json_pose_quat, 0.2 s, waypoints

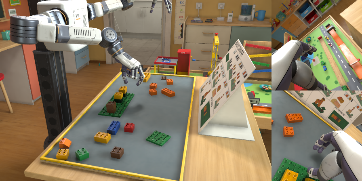R 523 -338 102, 0 0 -100, 100 -6 0, 44, tips 15 17 124, 23 76 125, 6 76 125, -10 41 65, -21 40 58. L 538 301 337, 0 0 -100, -100 0 0, 96, tips 15 12 123, 21 -106 124, 4 -106 125, -13 -107 122, -28 -104 102. Camera 807 -1339 517, -24 88 -40, 97 25 -1
{"right": {"position": [0.523, -0.338, 0.102], "rotation": [0.001, 0.729, 0.684, -0.001], "gripper": 0.044, "thumb": [0.015, 0.017, 0.124], "index": [0.023, 0.076, 0.125], "middle": [0.006, 0.076, 0.125], "ring": [-0.010, 0.041, 0.065], "little": [-0.021, 0.040, 0.058]}, "left": {"position": [0.538, 0.301, 0.337], "rotation": [0.000, -0.707, 0.707, 0.001], "gripper": 0.096, "thumb": [0.015, 0.012, 0.123], "index": [0.021, -0.106, 0.124], "middle": [0.004, -0.106, 0.125], "ring": [-0.013, -0.107, 0.122], "little": [-0.028, -0.104, 0.102]}}

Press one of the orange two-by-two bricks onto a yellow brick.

{"right": {"position": [0.548, -0.273, 0.097], "rotation": [0.001, 0.741, 0.671, -0.001], "thumb": [0.014, 0.018, 0.124], "ring": [-0.010, 0.040, 0.066], "little": [-0.022, 0.040, 0.059]}, "left": {"rotation": [0.000, -0.707, 0.707, 0.000]}}
